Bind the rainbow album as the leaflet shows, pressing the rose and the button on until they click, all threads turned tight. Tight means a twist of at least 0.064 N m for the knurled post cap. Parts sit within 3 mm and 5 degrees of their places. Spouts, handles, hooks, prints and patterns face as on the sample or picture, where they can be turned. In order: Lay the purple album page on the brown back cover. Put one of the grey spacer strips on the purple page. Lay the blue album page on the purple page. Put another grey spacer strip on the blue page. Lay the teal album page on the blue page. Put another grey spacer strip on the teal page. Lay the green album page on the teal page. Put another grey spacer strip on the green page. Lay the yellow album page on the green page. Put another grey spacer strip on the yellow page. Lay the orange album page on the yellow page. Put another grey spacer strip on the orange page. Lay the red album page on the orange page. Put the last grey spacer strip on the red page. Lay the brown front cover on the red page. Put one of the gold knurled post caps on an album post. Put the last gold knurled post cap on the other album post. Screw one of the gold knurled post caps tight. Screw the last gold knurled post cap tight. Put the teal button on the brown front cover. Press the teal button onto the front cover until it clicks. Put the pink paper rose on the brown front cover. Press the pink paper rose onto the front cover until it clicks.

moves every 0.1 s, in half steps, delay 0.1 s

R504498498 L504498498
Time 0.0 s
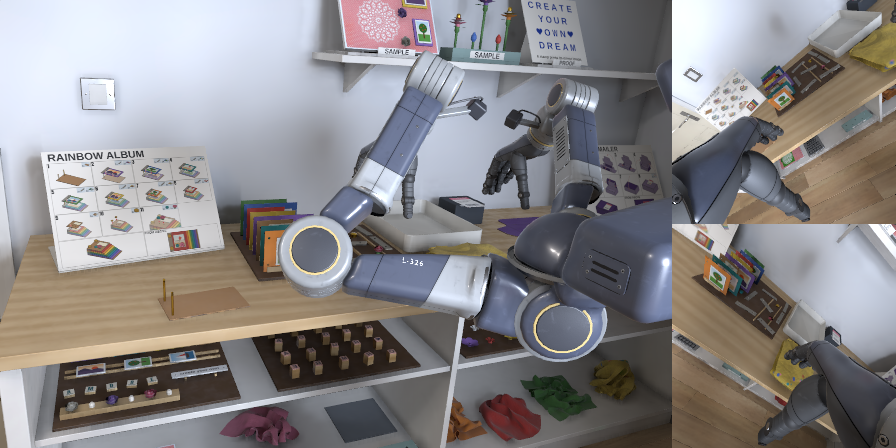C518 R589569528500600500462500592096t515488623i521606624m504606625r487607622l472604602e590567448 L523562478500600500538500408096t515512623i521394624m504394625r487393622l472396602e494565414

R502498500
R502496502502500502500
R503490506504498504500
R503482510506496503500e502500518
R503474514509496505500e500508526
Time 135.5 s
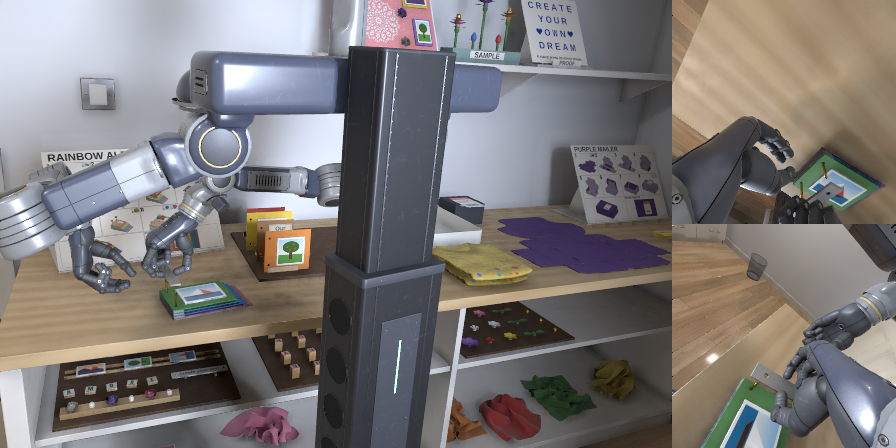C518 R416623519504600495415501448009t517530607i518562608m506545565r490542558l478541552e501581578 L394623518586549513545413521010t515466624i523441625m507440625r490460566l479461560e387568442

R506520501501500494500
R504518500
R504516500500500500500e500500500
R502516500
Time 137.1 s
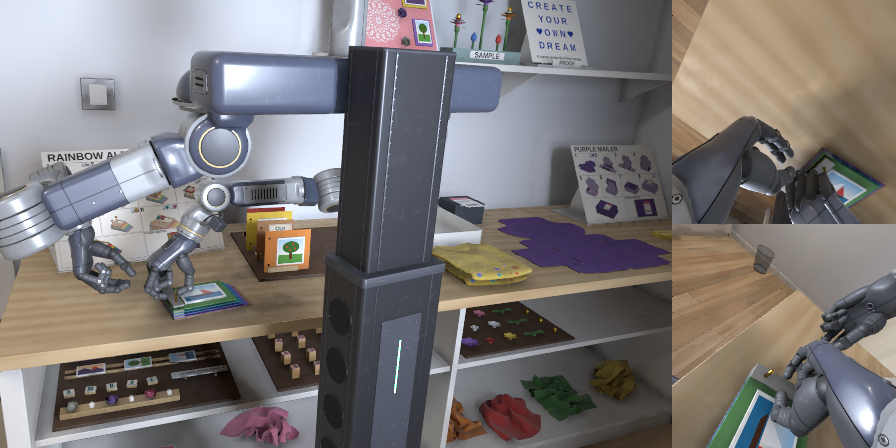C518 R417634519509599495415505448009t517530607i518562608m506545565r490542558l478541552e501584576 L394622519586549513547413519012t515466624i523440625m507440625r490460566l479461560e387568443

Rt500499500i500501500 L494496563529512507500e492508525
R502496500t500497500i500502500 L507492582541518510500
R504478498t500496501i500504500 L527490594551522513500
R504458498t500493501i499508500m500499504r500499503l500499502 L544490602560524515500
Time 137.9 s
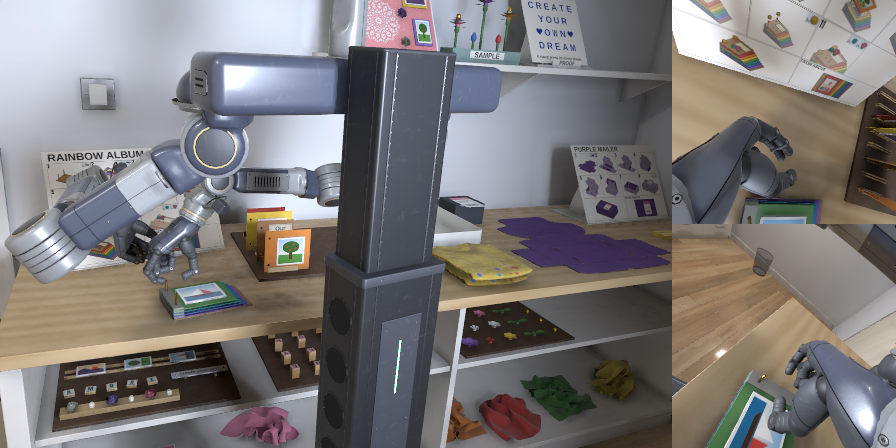C518 R419624520508600495415505448020t517522606i517571608m506544571r490541562l478540556e501581578 L405620557583550523554434448018t515469624i523437625m507436625r490460566l479461560e390581452

R576500519498498500500m500500502e565516526 L562496603553520513500e529548552
R591504524500494500500r500500502e579518527 L562498603551518511500e529546558
R605504529500492500500r500500502l501500502e597520523 L561498601551518511500e530542566
R616506534500492498500e612520520 L561500597549518512500e532538569
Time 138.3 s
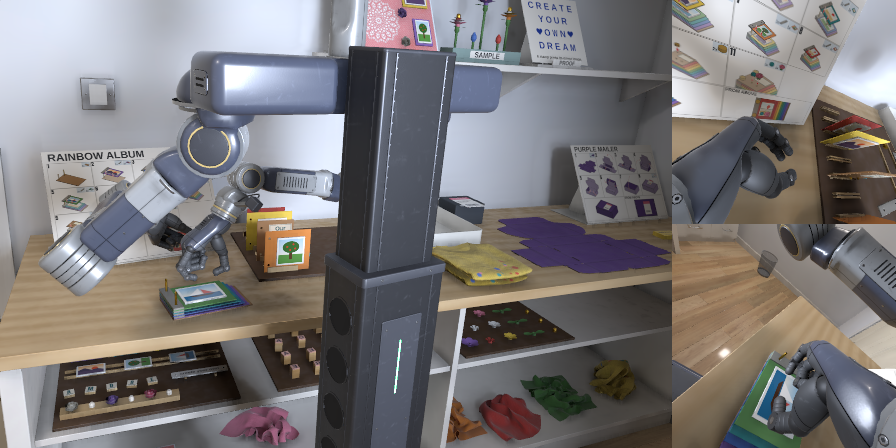C518 R440624525508600495416504445020t517522606i517571608m506544574r490541564l478540558e521586585 L419619583583547529546470416018t515469624i523437625m507436625r490460566l479461560e398594468

R618508537500488498500r500500502e622512513 L557500591545516510500e535530571
R618510541500484500500e627502506 L552502584539514510500
R615516548502476500500e627488502 L550504568529510507500
R609522554502468500500e616474499 L549506550520506504500
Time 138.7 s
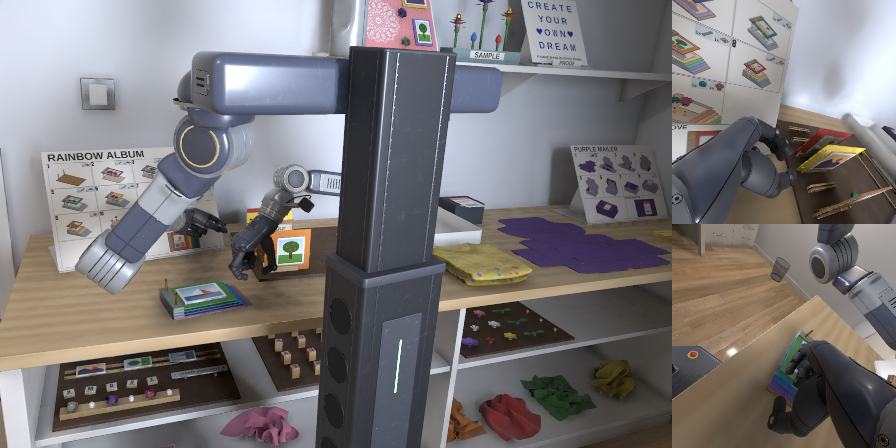C518 R463626533508600496422504438020t517522606i517571608m506544574r490541566l479540559e542587586 L430620600584544532538497407018t515469624i523437625m507436625r490460566l479461560e403598479

R599530567500458500500e596464499 L541506530512504503500
R590536578500448498500 L532506515
R584528585502448500500 L517502507
R584516587502452500500
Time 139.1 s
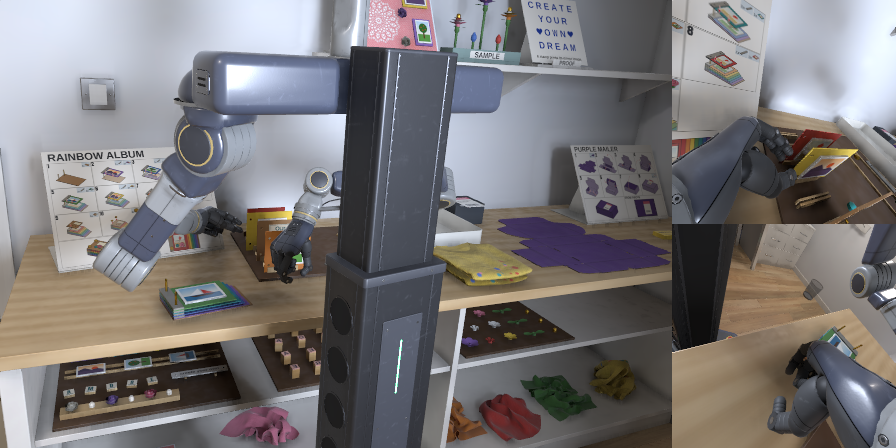C518 R486633551508600500450504413020t517522606i517571608m506544574r490541566l479540559e568579586 L438621607584543533535504406018t515469624i523437625m507436625r490460566l479461560e407600487

R588506588502458500500
R592498588500464500500
R594490586500470500500e548454494
R594486584502474500500e544452494
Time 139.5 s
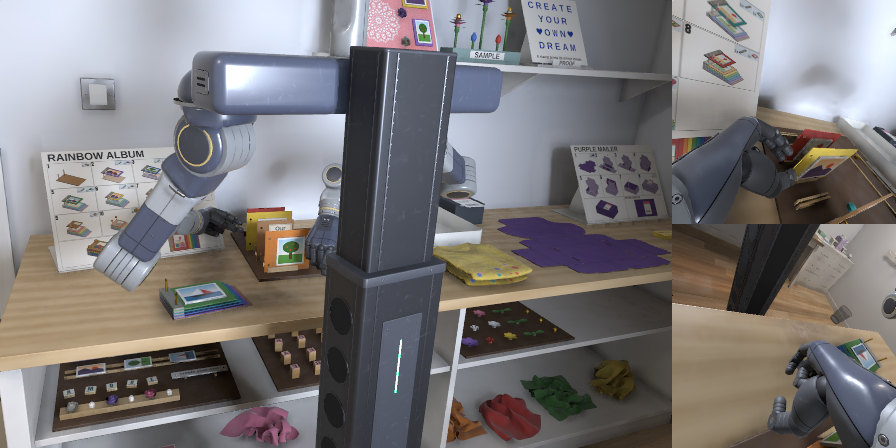C518 R506633570506600502476504403020t517522606i517571608m506544574r490541566l479540559e580570583 L438621607584543533535504406018t515469624i523437625m507436625r490460566l479461560e407600487

R594484582502476500500e537456493
R594482582500476500500e533456493
R592480580500478500500e528458493
R589478574502482500500e523464492
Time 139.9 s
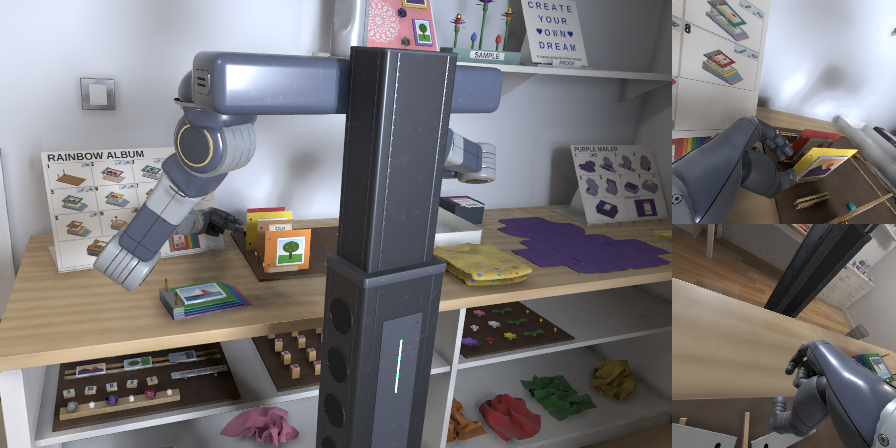C518 R525629586505600503492504400020t517522606i517571608m506544574r490541566l479540559e587563581 L438621607584543533535504406018t515469624i523437625m507436625r490460566l479461560e407600487

R585478569502484498500e520466494
R576482561502486498500e512468499
R561494549502490500500
R545506534500492500500
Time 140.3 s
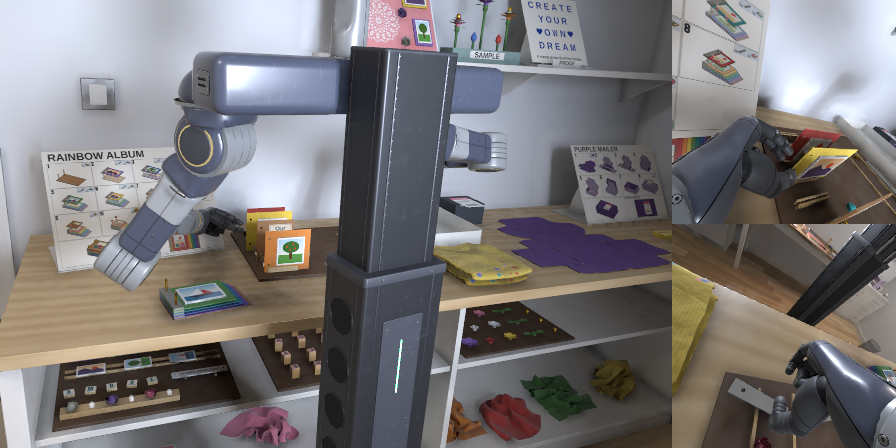C518 R543625601504600504503504400020t517522606i517571608m506544574r490541566l479540559e592555580 L438621607584543533535504406018t515469624i523437625m507436625r490460566l479461560e407600487

R526520520500494498500
R511526509
R502518500
hold
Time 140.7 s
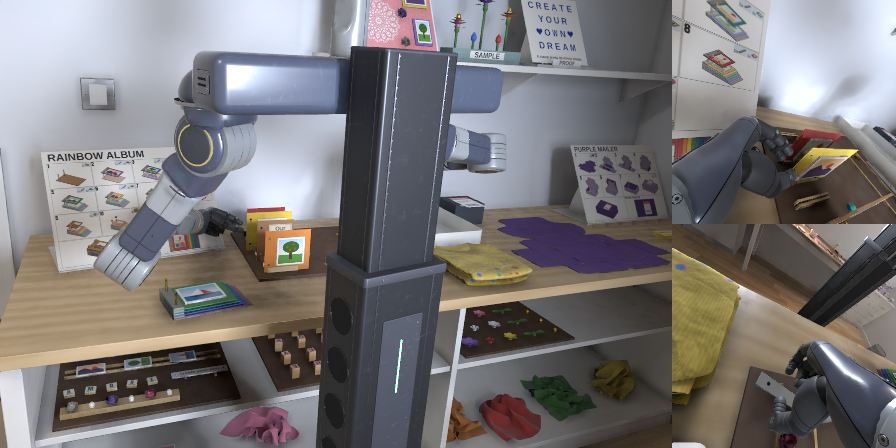C518 R548630605505600504506504400020t517522606i517571608m506544574r490541566l479540559e591556580 L438621607584543533535504406018t515469624i523437625m507436625r490460566l479461560e407600487

hold
hold
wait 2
R496498496 L498498496
hold
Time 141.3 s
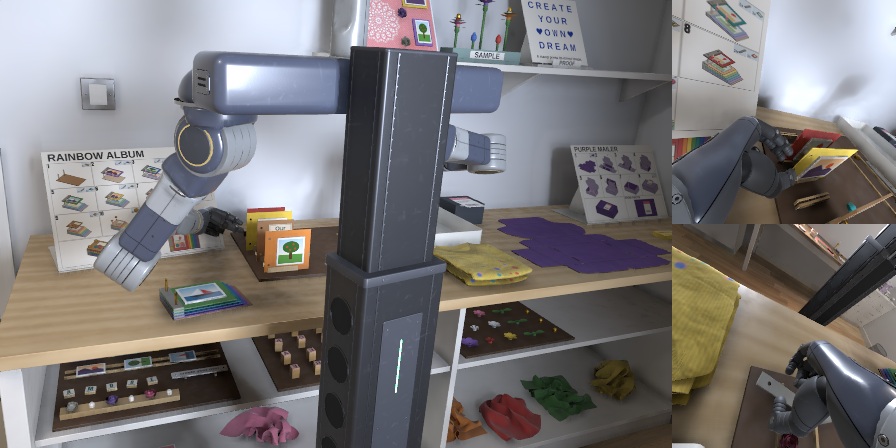C518 R548630605505600504506504400020t517522606i517571608m506544574r490541566l479540559e591556580 L438621607584543533535504406018t515469624i523437625m507436625r490460566l479461560e407600487

hold
R500498498
hold
R500502498 L502500498
R502518498 L514506503502500500500
R504534496 L527510508
